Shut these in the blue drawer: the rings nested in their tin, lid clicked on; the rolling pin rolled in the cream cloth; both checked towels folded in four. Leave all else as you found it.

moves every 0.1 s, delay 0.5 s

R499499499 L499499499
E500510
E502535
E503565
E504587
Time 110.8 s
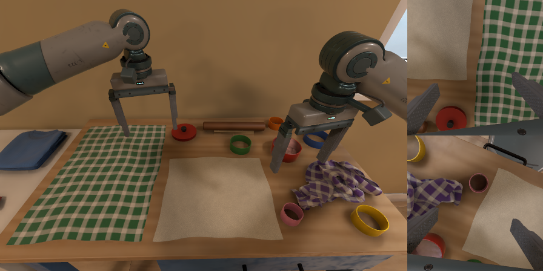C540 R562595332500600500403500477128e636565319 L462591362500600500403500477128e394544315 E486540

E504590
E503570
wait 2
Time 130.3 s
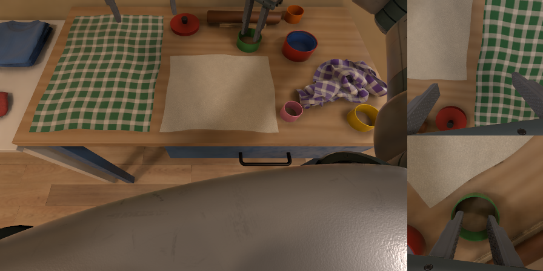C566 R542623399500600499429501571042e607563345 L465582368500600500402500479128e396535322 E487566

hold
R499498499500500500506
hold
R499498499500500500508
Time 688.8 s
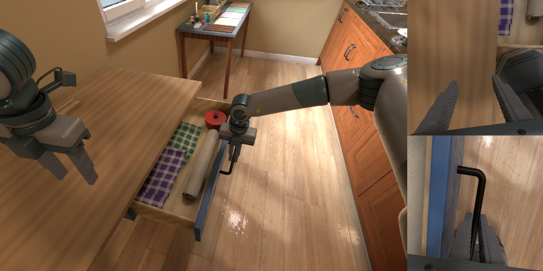C546 R531662371501600499595499470012e598556340 L430596308492600502599509487060e354522284 E494546

R478499507
R478499507
R478499507
R477499507
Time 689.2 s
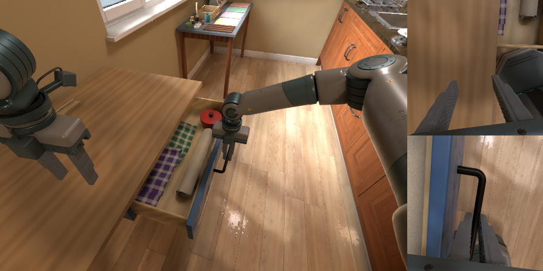C546 R524662373501600499595499470012e592557342 L430596308492600502599509487060e354522284 E494546

R477499507
R477499507
R477499507
R477499507
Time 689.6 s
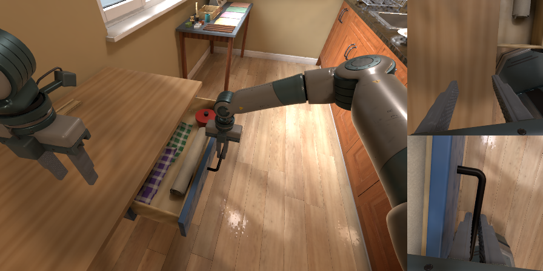C546 R519662375501600499595499470012e587558344 L430596308492600502599509487060e354522284 E494546

R477499507
R478499507
R478499507
R478499507
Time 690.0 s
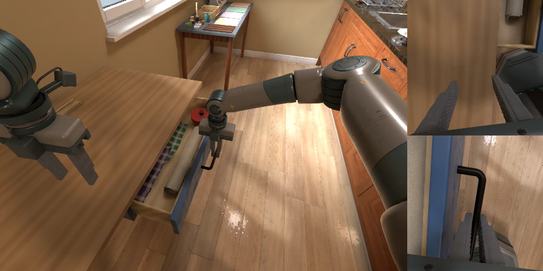C546 R512662376501600499595499470012e581559345 L430596308492600502599509487060e354522284 E494546

R477499507e479500502
R477499507e478501502
R477499507
R478499507
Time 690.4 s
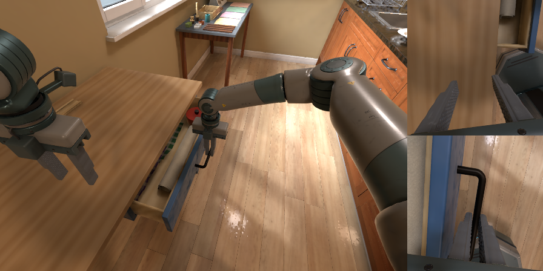C546 R506662378501600499595499470012e575560346 L430596308492600502599509487060e354522284 E494546

R478499507
R478499507
R478499507
R478499507
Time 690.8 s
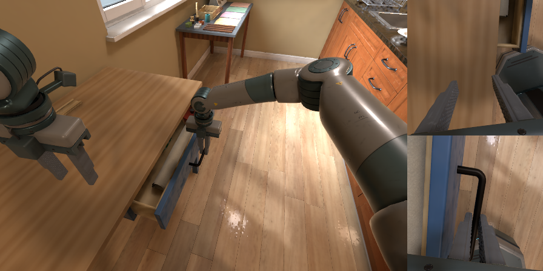C546 R501662380501600499595499470012e570560347 L430596308492600502599509487060e354522284 E494546

R478499506
R479499506
R481499506
R482499505
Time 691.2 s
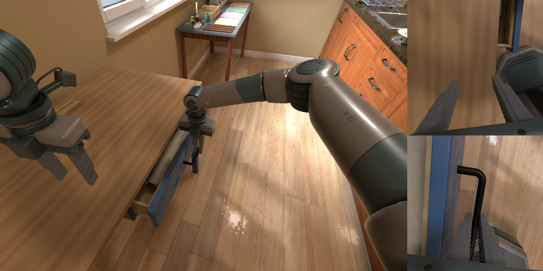C546 R495662382501600499595499470012e564561347 L430596308492600502599509487060e354522284 E494546

R484499505
R485499504
R487499504
R489499503
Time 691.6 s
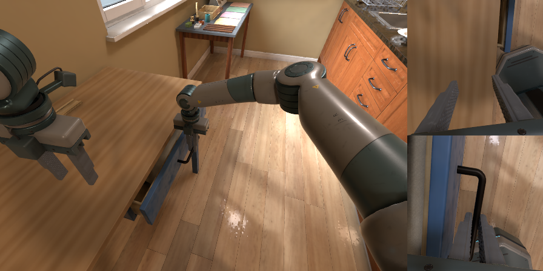C546 R489662384501600499595499470012e558562347 L430596308492600502599509487060e354522284 E494546

R490499503
R491499503
hold
hold
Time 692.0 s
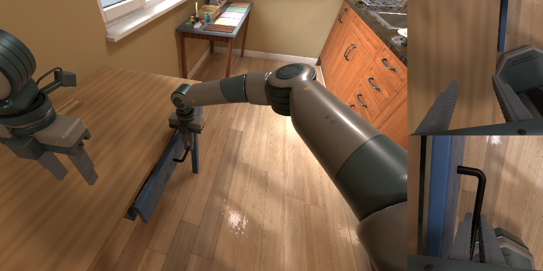C546 R484662385501600499595499470012e552564346 L430596308492600502599509487060e354522284 E494546

R496499501
hold
hold
R496499501
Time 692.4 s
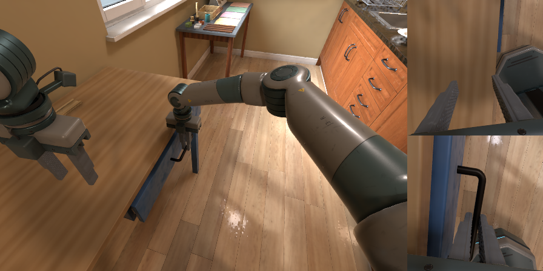C546 R482662386501600499595499470012e550564346 L430596308492600502599509487060e354522284 E494546

R495499501
R493499502
R492499502
R491499503
R491499503
R491499503
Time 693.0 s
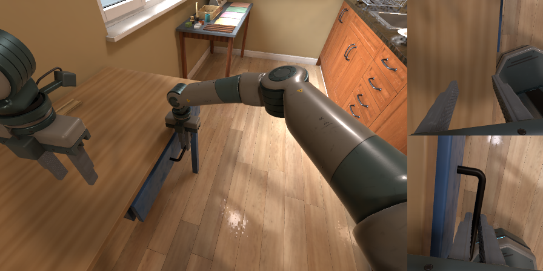C546 R481662386501600499595499470012e549564346 L430596308492600502599509487060e354522284 E494546

R491499503
R492499502
R493499502
hold
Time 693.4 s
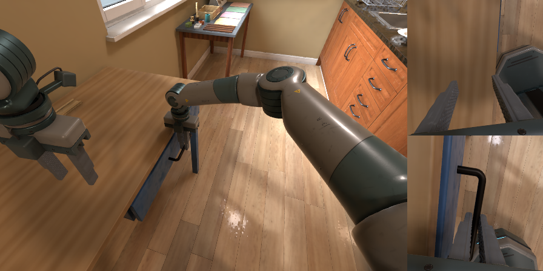C546 R480662387501600499595499470012e547565346 L430596308492600502599509487060e354522284 E494546

hold
hold
R496499501502501501510
R498499501502501502509
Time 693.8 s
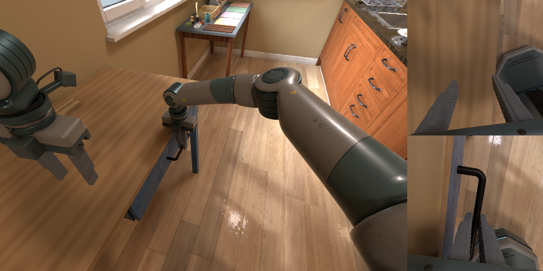C546 R478662388501600499595499470012e545565346 L430596308492600502599509487060e354522284 E494546

R500499500
R504499498501500501504
R504498497
hold
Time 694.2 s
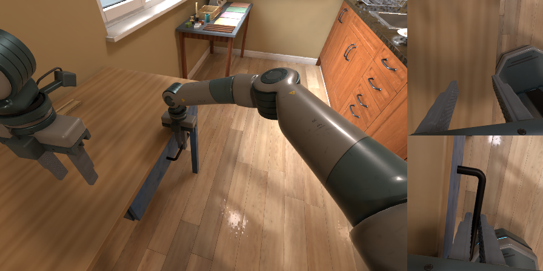C546 R478662388501600499595498470013e545565346 L430596308492600502599509487060e354523284 E494546

hold
hold
hold
hold
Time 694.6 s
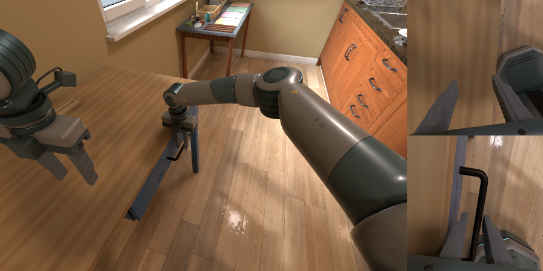C546 R478662387500600500595500470026e547565346 L430596308492600502599508487060e355522284 E494546

R501497499
R501495499
R501490499
R502484499
R502477499
R502471499
